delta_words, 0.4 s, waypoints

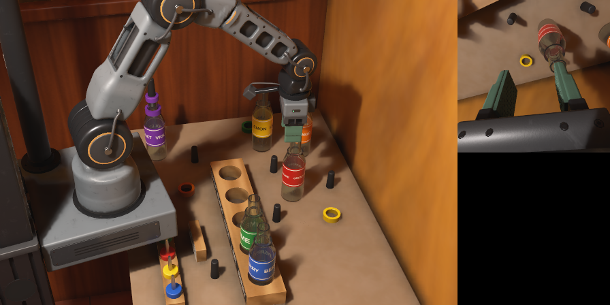R 145 935 1244, 0 100 0, -4 0 100, 50. Base. Camera 1178, 0 63 78, 100 0 0

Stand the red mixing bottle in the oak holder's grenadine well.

R right 17 down 27 away 36 cw 1 tipright 1 B500500500
